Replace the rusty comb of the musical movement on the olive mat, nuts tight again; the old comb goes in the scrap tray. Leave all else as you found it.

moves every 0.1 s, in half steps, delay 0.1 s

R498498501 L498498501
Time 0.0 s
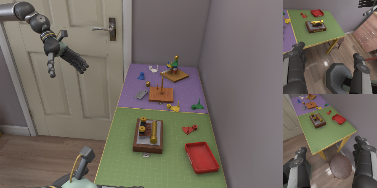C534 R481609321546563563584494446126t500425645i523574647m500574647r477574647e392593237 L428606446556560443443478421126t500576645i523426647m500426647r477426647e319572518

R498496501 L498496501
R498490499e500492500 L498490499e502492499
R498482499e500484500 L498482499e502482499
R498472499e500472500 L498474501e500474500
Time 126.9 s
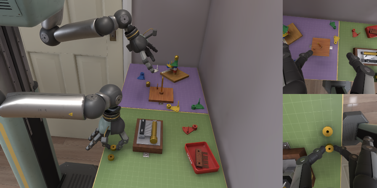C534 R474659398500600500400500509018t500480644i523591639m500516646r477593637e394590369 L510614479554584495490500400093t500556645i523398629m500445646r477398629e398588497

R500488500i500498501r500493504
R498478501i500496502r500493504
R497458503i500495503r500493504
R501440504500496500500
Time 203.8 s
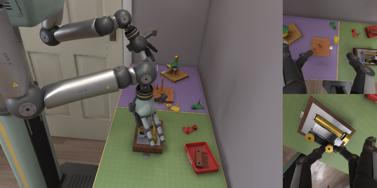C534 R502643407500600500554500416018t500479644i523595636m500515645r477599633e419591373 L510614479554584494490500400093t500556645i523398629m500445646r477398629e397587497

R498498499500564500500i500496503r500493505
R498498499500588500500
R498498499500598500500
R496498501500598500500t500511496i500498501m500485494r500496502
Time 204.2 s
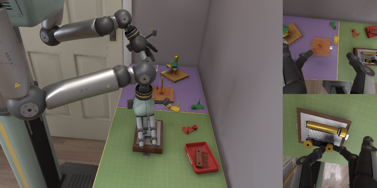C534 R502643407500600500512500401018t500480645i523591639m500515646r477591639e421590372 L510614479554584494490500400093t500556645i523398629m500445646r477398629e397587497

R496498501500600500500t500510496m500486494r500496502
R498498501500598500500t500509497m500486495r500495503
R496498501500598500500i500497502m500487495r500495503
R497498503500594500500i500496502r500495503
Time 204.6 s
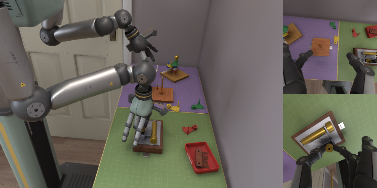C534 R502643407500600500442500418018t500480645i523588640m500516646r477586641e425590370 L510614479554584495490500400093t500556645i523398629m500445646r477398629e397587497

R495498505500572500500r500497501
R498498501500546500500t500508497m500488495
R498498501500536500500i500497501r500499500
R498498501500490500500i500496502r500497501
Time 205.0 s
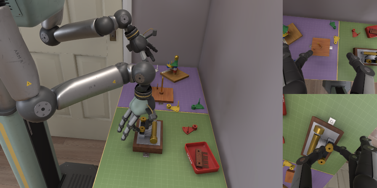C534 R501643407500600500408500460018t500480645i523584642m500516646r477581644e429589368 L510614479554584494490500400093t500556645i523398629m500445646r477398629e397587497

Ri500496502
Ri500496502r500497501
hold
hold
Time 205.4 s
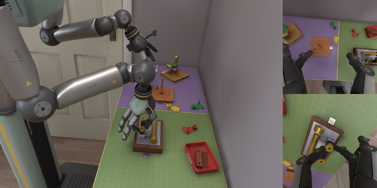C534 R501643408500600500410500456018t500480644i523579645m500516646r477578645e429589369 L510614479554584494490500400093t500556645i523398629m500445646r477398629e397587497

R498498501500512500500t500509497m500485494
R498498501500526500500t500510497i500499500m500484494
R499498498500532500500
R499498498500530500500
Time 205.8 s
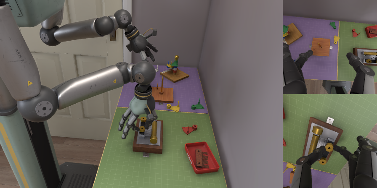C534 R501643408500600500406500467018t500480644i523578645m500516646r477578645e430589368 L510614479554584494490500400093t500556645i523398629m500445646r477398629e397587497

R499498498500520500500m500485494
hold
Rt500508497m500486495
Rm500487495
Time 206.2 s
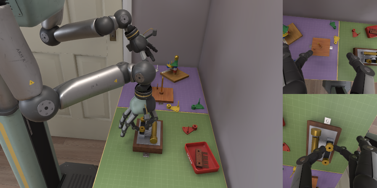C534 R501643408500600500402500478019t500480645i523578645m500517646r477578645e431588368 L510614479554584494490500400093t500556645i523398629m500445646r477398629e397587497

Rt500506498m500490496
Rt500502499m500497499
Rt500499500m500500499
Rm500501500
Rt500499500
Rt500499500
Rt500497500m500502500
Rt500495500i500508496m500506500r500508496
Ri500516491m500506500r500516491
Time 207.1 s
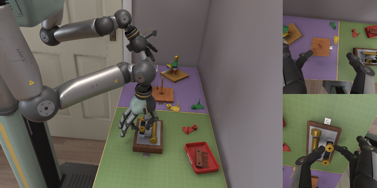C534 R501643408500600500402500478024t500477645i523578645m500519646r477578645e431588368 L510614479554584494490500400093t500556645i523398629m500445646r477398629e397587497

Ri500517490
Rt500499500i500516489r500513492
R498488501r500509493
R498472501t500498500i500507494m500502500r500508494
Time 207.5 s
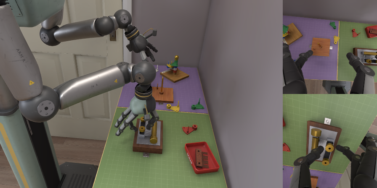C534 R501643408500600500402500478033t500474645i523597634m500525646r477595635e431588368 L510614479554584494490500400093t500556645i523398629m500445646r477398629e397587497

R499448496499500496500t500494500i500504497m500505500r500506495
R499432488500498492500t500491500i500503498m500509500
R496440472501494481500t500489500m500511500r500502498
R492452457500492471500t500491500m500509500
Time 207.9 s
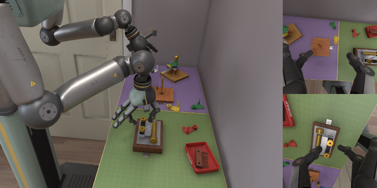C534 R501631406505600500403504477045t500468645i523603629m500531647r477601630e435586359 L510614479554584494490500400093t500556645i523398629m500445646r477398629e397587497

R491464451499490465500
R490470449498490463500
R492472450498490461500t500498500r500501500e407508478
R494474454496490464500e383518518
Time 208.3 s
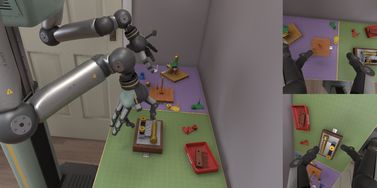C534 R501624395530595501409529470058t500461645i523603629m500537647r477602629e426585345 L510614479554584494490500400093t500556645i523398629m500445646r477398629e397587497

R496476462495492468500e370524571
R495480468494494472500e354522634
R494488471494496479500e370506646
R494496477496500487500e409492614
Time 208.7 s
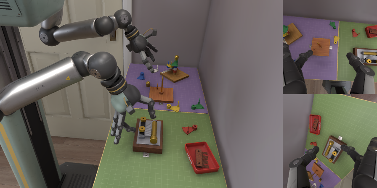C534 R500619387550586502420548464059t500461645i523603629m500538647r477603629e397589360 L510614479554584495490500400093t500556645i523398629m500445646r477398629e397587496

R496500487498500492500e452490567
Re481494528
hold
hold
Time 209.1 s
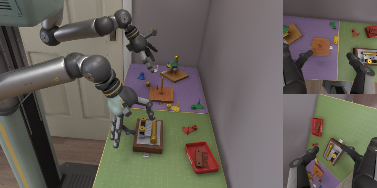C534 R500618385555584501422551463059t500461645i523603629m500538647r477603629e385588376 L510614479554584494490500400093t500556645i523398629m500445646r477398629e398588497

hold
R496498501
hold
hold
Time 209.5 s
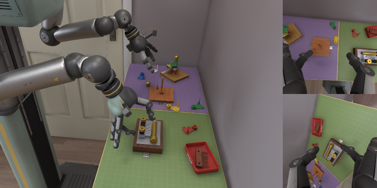C534 R500618385555584501422551463059t500461645i523603629m500538647r477603629e385587376 L510614479554584494490500400093t500556645i523398629m500445646r477398629e398588497

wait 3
R498500501
R498502501
hold
hold
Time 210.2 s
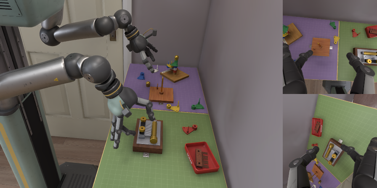C534 R500619385555584500422551463059t500461645i523603629m500538647r477603629e384587377 L510614479554584494490500400093t500556645i523398629m500445646r477398629e398588497

hold
hold
hold
hold
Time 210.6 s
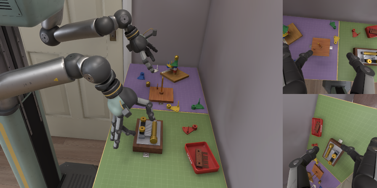C534 R500619385555584501422551463059t500461645i523603629m500538647r477603629e384587377 L510614479554584495490500400093t500556645i523398629m500445646r477398629e398588497

hold
hold
hold
hold
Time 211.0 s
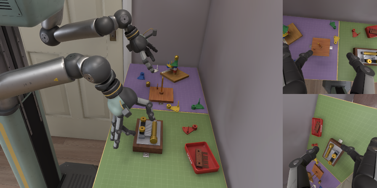C534 R500619385555584501422551463059t500461645i523603629m500538647r477603629e384587377 L510614479554584494490500400093t500556645i523398629m500445646r477398629e398588497

done
